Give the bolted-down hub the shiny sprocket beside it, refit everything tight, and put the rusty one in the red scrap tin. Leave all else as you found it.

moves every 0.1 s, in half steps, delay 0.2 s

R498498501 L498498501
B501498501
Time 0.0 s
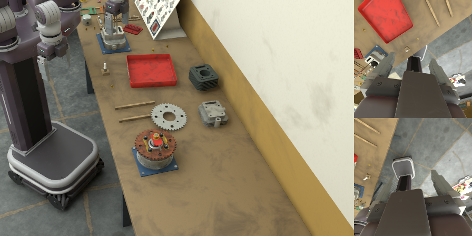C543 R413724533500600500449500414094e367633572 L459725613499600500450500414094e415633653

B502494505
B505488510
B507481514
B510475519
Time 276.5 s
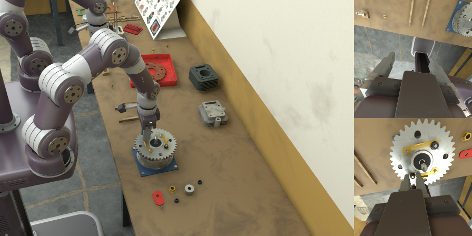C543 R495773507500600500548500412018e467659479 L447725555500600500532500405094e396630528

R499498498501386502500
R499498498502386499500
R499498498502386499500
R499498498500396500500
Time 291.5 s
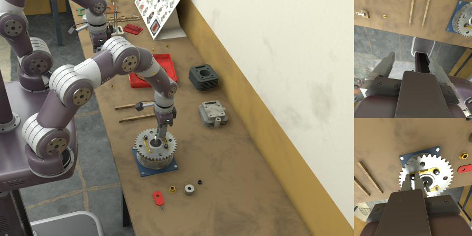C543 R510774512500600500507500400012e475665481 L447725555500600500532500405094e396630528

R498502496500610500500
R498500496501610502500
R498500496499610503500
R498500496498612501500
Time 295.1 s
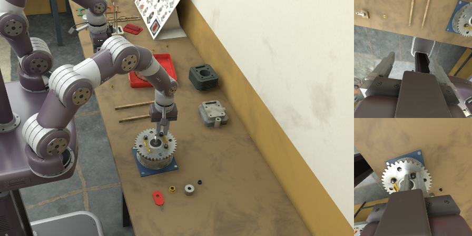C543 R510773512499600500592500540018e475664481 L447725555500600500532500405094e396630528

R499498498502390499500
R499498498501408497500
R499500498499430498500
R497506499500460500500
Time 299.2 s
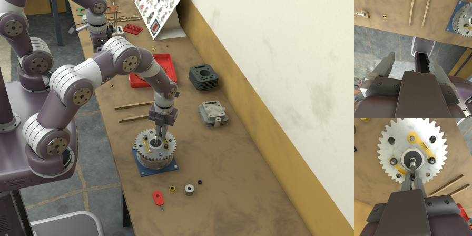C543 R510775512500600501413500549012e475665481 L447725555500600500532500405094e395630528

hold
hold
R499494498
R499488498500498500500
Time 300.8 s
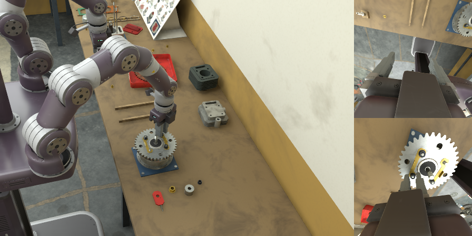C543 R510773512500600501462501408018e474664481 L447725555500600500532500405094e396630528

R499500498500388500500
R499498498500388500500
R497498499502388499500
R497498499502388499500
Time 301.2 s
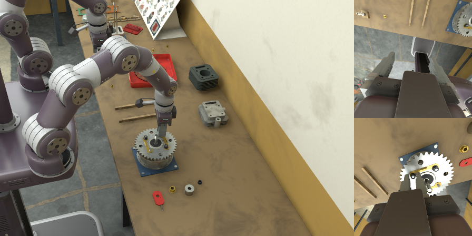C543 R510773512500600500536500407018e475665481 L447725555500600500532500405094e396630528

R498498496500386500500
R499498498500386500500
R499498498500388500500
R499498498502388499500
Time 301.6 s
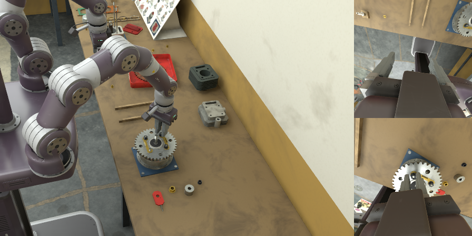C543 R510773512500600501594501466018e475665481 L447725555500600500532500405094e396630528

R499498498502388499500
R496498497499388498500
R497498499499388498500
R499498498502388499500
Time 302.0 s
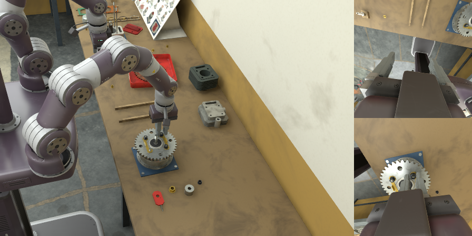C543 R510773512500600501587500549018e474665481 L447725555500600500532500405094e396630528

R499498498502398499500
R499498498500416500500
R497502499500444500500
R497510499
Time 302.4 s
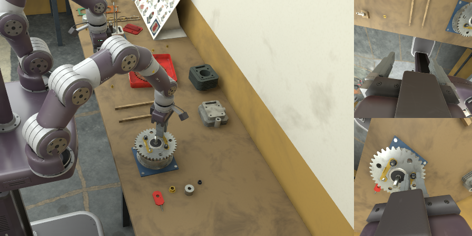C543 R510773512500600501526499597018e474665481 L447725555500600500532500405094e396630528

R498510496500496500500
R499504498
hold
hold
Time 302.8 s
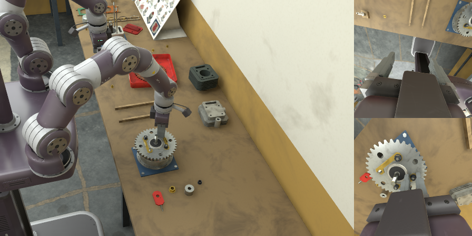C543 R510775512500600500509500600018e475666481 L447725555500600500532500405094e396630528

hold
R499498498502500499482
hold
R498498496500500500500
hold
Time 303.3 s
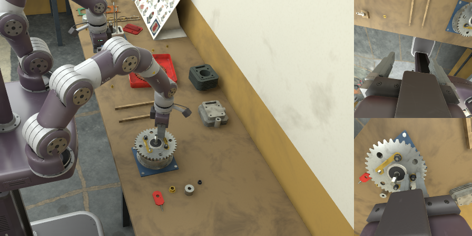C543 R510775512500600501509499600012e475666481 L447725555500600500532500405094e396630528

R497498499500514500500
R499498498500542500500
R499498498500572500500
R499498498500596500500
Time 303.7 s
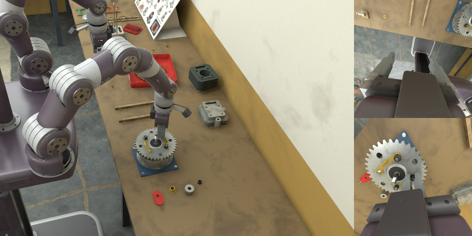C543 R510775512500600501523499597012e475666481 L447725555500600500532500405094e396630528

R499498498500610500500
R498498496498614501500
R498498496498616501500
R498498496500616500500
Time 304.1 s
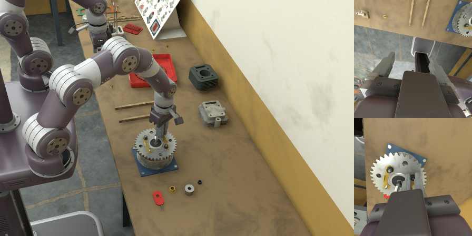C543 R510775512500600501580499561012e475666481 L447725555500600500532500405094e396630528

R498498496500616500500
R496498497500616500500
R496498497500616500500
R496498497499614503500
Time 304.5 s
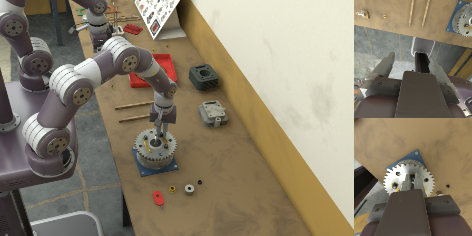C543 R510775512501600501597500477012e475666481 L447725555500600500532500405094e395630528

R496498497499614503500
R496498497500616500500
R496498497500616500500
R496498497500616500500
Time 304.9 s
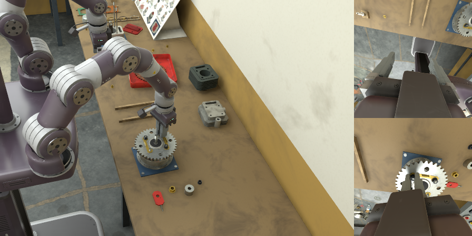C543 R510775512500600500545500411012e475666481 L447725555500600500532500405094e395630528

R496498497500616500500
R496498497500616500500
R496498497501616502500
R496498497501614502500
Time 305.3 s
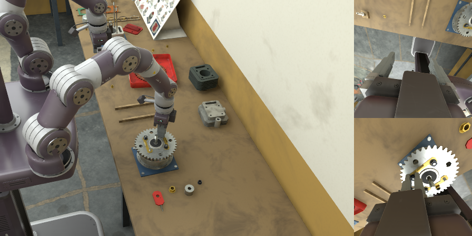C543 R510775512500600500459500409012e475666481 L447725555500600500532500405094e395630528

R496498497498602501500
R496498497498580501500
R496498497500550500510
R496498497500522500506
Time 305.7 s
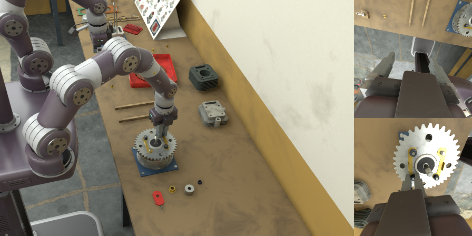C543 R510775512500600500406500466012e475666481 L447725555500600500532500405094e395630528

R497498499
hold
R499496498
R499488498
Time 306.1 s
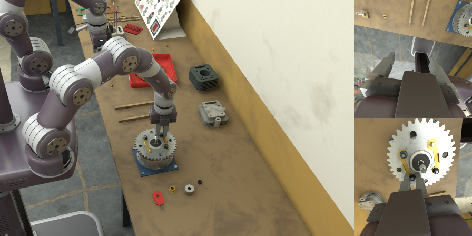C543 R510775512500600500402500481018e475666481 L447725555500600500532500405094e396630528

R499486498500486500500
R497492499500462500500
R497496499500434500500
R499498498500408500500
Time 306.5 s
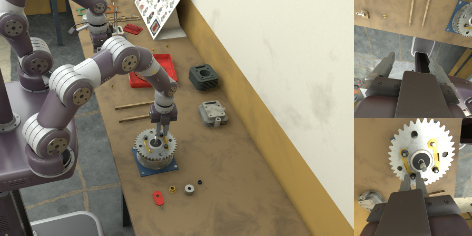C543 R510773512500600500404500473018e475665481 L447725555500600500532500405094e396630528

R499498498502396499500
R499500498503392501500
R498498496500390500500
R498498496500390500500
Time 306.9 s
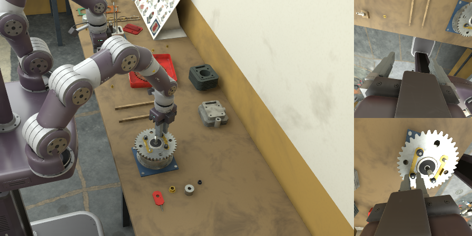C543 R510773512500600501443501418018e475665481 L447725555500600500532500405094e396630528

R497498499500392500500
R499498498500392500500
R499498498500392500500
R499498498500392500500
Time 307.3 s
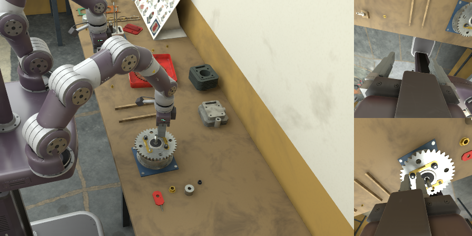C543 R510773512500600500523500403018e475665481 L447725555500600500532500405094e396630528

R497498499502392499500
R497498499502390499500
R499498498500390500500
R499498498500392500500
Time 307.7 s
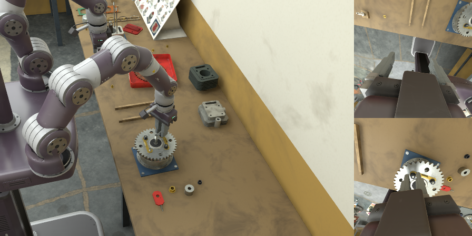C543 R510773512500600501587500451018e474665481 L447725555500600500532500405094e396630528

R499500498500392500500
R499500498502392499500
R497498499502390499500
R496498497500390500500
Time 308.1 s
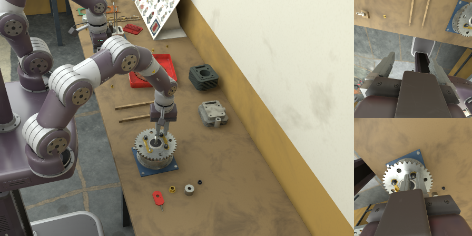C543 R510773512500600501591500541018e475665481 L447725555500600500532500405094e396630528

R499498498500404500500
R499498498502424499500
R499502498502450499500
R499508498500478500500
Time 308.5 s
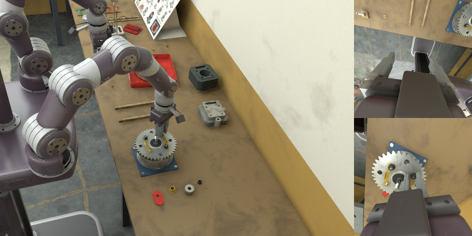C543 R510773512500600501547500588018e475665481 L447725555500600500532500405094e396630528

R497510499
hold
hold
hold
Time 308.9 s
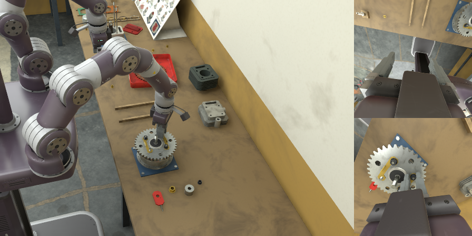C543 R510775512499600501532500595018e475666481 L447725555500600500532500405094e396630528

R499498498501500497482
hold
R498498496500500500500
hold
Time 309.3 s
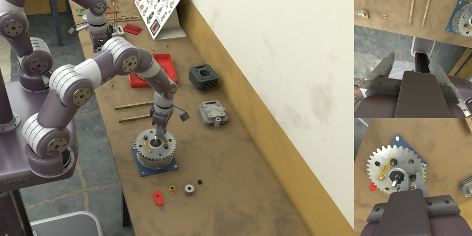C543 R510775512500600501532499595012e475666481 L447725555500600500532500405094e396630528

R498498496500514500500
R498498496500540500500
R498498496498568501500
R498498496498594501500
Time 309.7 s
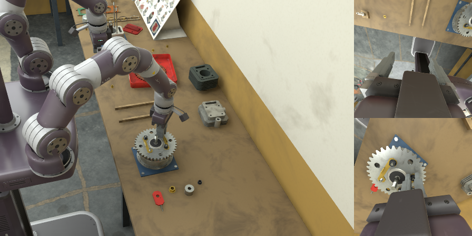C543 R510775512500600501545499589012e475666481 L447725555500600500532500405094e395630528

R498498496500608500500
R498498496500610500500
R498498496498612501500
R498498496498612501500
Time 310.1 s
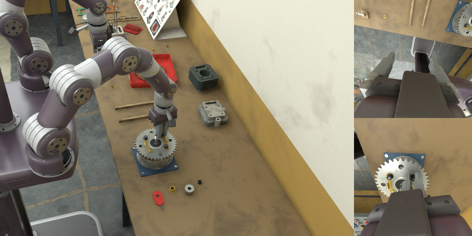C543 R510775512500600501595499532012e475666481 L447725555500600500532500405094e395630528

R498498496498612501500
R496498497500612500500
R495498496500612500500
R495498496499612503500
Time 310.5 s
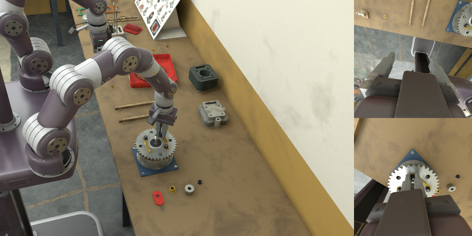C543 R510775512500600500587500450012e475666481 L447725555500600500532500405094e395630528

R495498496499612503500
R495498496498612501500
R496498497498612501500
R496496497498612501500
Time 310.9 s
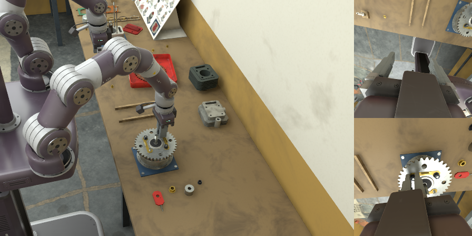C543 R510775512500600500519500402012e475666481 L447725555500600500532500405094e395630528

R496496497500612500500
R496496497500612500500
R496496497500606500500
R496496497500594500500
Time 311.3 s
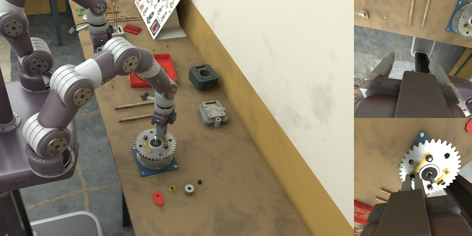C543 R510775512500600501438500421012e475666481 L447725555500600500532500405094e395630528

R496496497500576500500
R496496497501554502500
R496496497501540502500
R497496499500536500500
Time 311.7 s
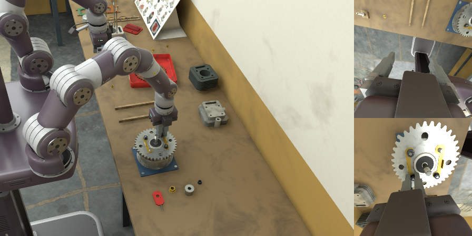C543 R510775512499600501404500472012e475666481 L447725555500600500532500405094e395630528

R497496499498534501500
R497496499498532501500
R497496499500524500500
hold
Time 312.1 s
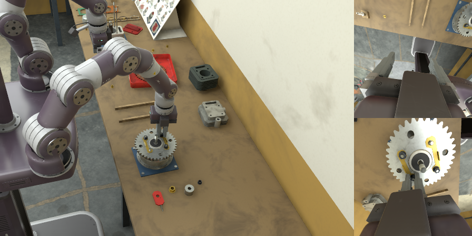C543 R510775512499600501400499494012e475666481 L447725555500600500532500405094e395630528

hold
hold
R497496499500502500510
R497496499500502500506
hold
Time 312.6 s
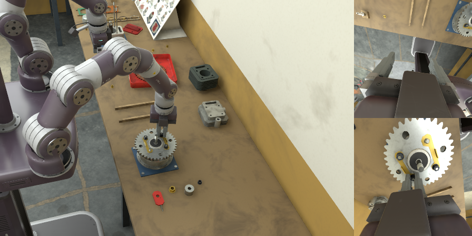C543 R510775512500600501400500498012e475666481 L447725555500600500532500405094e395630528

hold
hold
hold
hold
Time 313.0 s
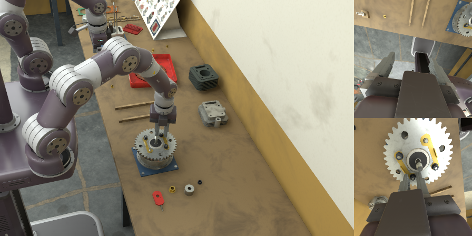C543 R510775512499600501400499499022e475666481 L447725555500600500532500405094e396630528

hold
R496488497
R498468496
R517462485500480500504
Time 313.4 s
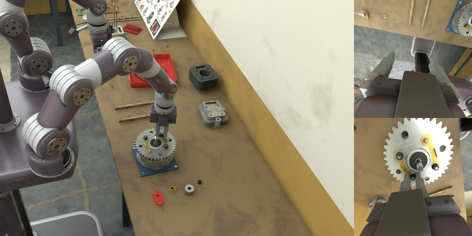C543 R510775512499600501400499499018e475665481 L447725555500600500532500405094e396630528

R548470462500444500500
R573480445500418500500
R585492437500408500500
R590498434502402499500
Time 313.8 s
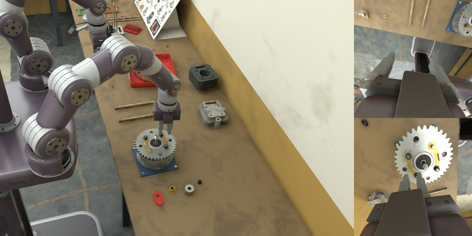C543 R519767505499600501407500463022e478663476 L447725555500600500532500405094e396630528

R590500434502400499500
R587500433499400498500
R585504437499400498500
R577516443501400497500
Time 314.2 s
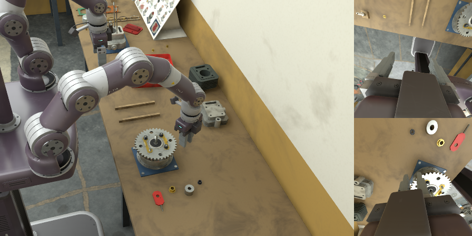C543 R537768493499600501449500414022e489669468 L447725555500600500532500405094e395630528

R560536454501400497500
R540560468499402498500
R520580486499406498500
R507578496501426497500
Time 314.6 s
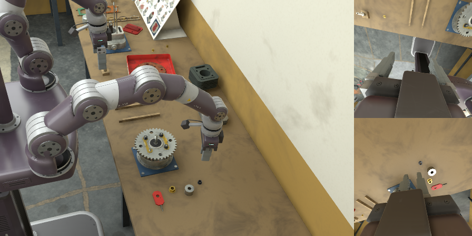C543 R553775481499600500531501405022e498681463 L447725555500600500532500405094e395630528

R500558500501458497500
R496534500499484498500
R496514500499496498500
hold
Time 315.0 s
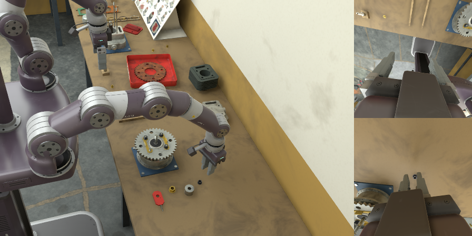C543 R554788480499600500563501422022e500691463 L447725555500600500532500405094e395630528

hold
hold
hold
R488510490
R477520480
